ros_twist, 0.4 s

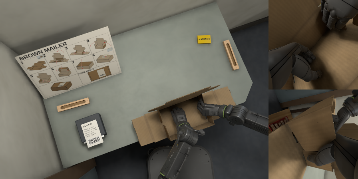R 435 -54 777, 61 17 -77, -24 97 2, 0, tips 13 33 104, 17 44 104, 4 43 105, -10 44 102, -26 43 92. L 382 63 765, 0 -1 -100, -100 -7 0, 32, tips 13 -20 104, 17 -65 105, 3 -65 105, -10 -66 102, -23 -67 92. Base. Camera 295 308 2092, 18 -2 -98, -8 -100 1

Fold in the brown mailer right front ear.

right_twist: {linear: {x: 0.003, y: 0.036, z: -0.029}, angular: {x: -0.02, y: 0.05, z: -0.02}}
right_gripper: {position: 0.000}
right_thumb: {thumb_x: 0.001, thumb_y: -0.004, thumb_z: 0.000}
right_index: {index_x: -0.001, index_y: -0.007, index_z: 0.000}
right_middle: {middle_x: 0.000, middle_y: 0.000, middle_z: 0.000}
right_ring: {ring_x: 0.000, ring_y: 0.000, ring_z: 0.000}
right_little: {little_x: 0.010, little_y: 0.000, little_z: 0.001}
left_twist: {linear: {x: 0.000, y: 0.000, z: 0.000}, angular: {x: 0.00, y: 0.00, z: 0.00}}
left_gripper: {position: 0.038}
left_thumb: {thumb_x: 0.000, thumb_y: 0.003, thumb_z: -0.001}
left_index: {index_x: 0.000, index_y: 0.000, index_z: 0.000}
left_middle: {middle_x: 0.000, middle_y: 0.000, middle_z: 0.000}
left_ring: {ring_x: 0.000, ring_y: 0.000, ring_z: 0.000}
left_little: {little_x: 0.000, little_y: 0.000, little_z: 0.000}
cmd_vel: {linear: {x: 0.000, y: 0.000}, angular: {z: 0.000}}
